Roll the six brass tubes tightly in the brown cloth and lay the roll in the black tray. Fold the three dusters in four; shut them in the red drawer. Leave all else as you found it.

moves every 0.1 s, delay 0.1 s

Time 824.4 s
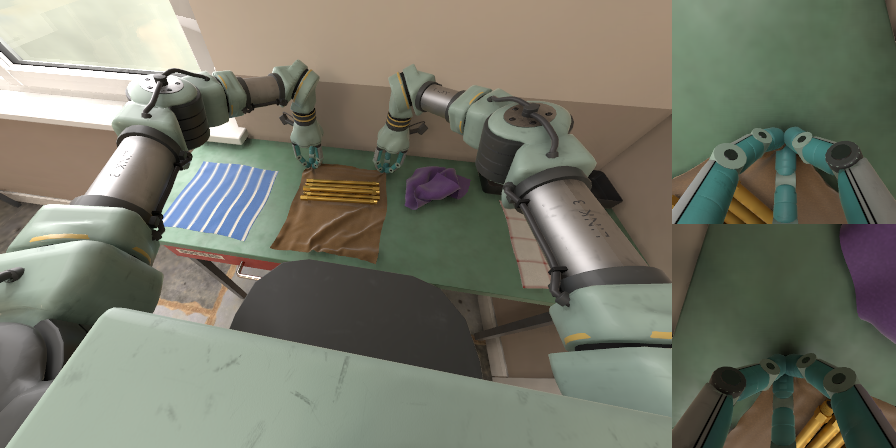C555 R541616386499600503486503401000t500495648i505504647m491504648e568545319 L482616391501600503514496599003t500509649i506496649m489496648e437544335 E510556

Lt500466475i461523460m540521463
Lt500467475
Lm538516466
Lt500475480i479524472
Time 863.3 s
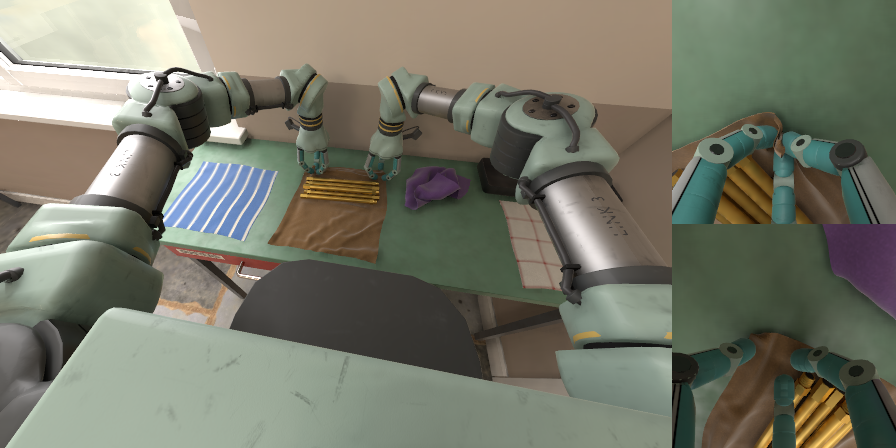C555 R535615378500600500485500401028t500465647i513507646m486508646e572542318 L486617385500600500514500599004t500505644i511493648m490494647e437543335 E510556

hold
hold
hold
R495497500501499500500t500502500i515509500m485509500
R489497502502499500500
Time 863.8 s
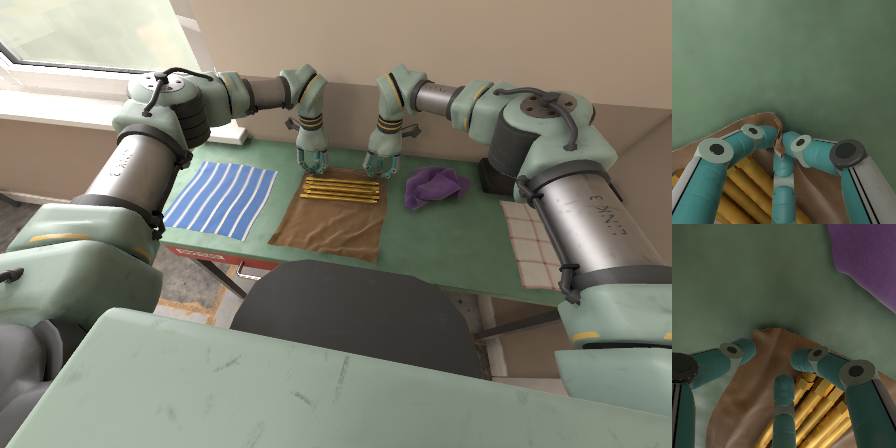C555 R535614378500600500485500401028t500465647i514507646m486508646e571541318 L486617385500600500514500599004t500505644i511493648m490494647e437543335 E510556

R483496503
R481496504503500500500
R480496504
R480497504503500500500
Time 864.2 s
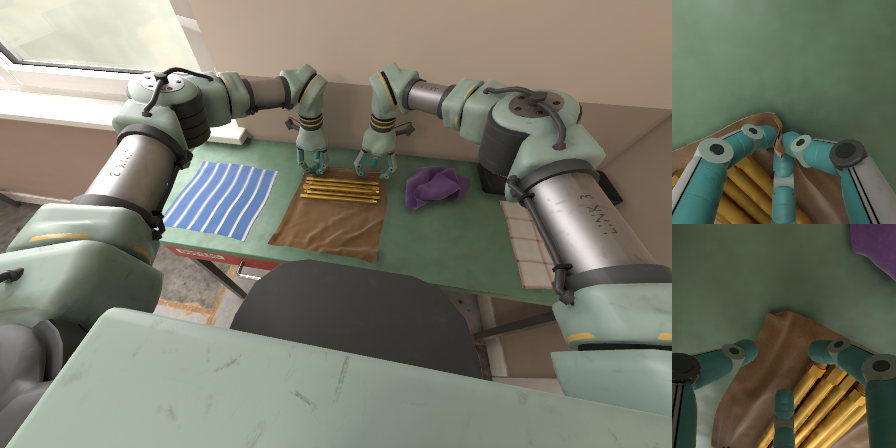C555 R529613380500600502486502401049t500467647i528516646m472517646e567541319 L486617385500600500514500599004t500505644i511493648m490494647e437543335 E510556

R481497504
R481497504502499500500
R481496504502499500500
R481497503503499499500
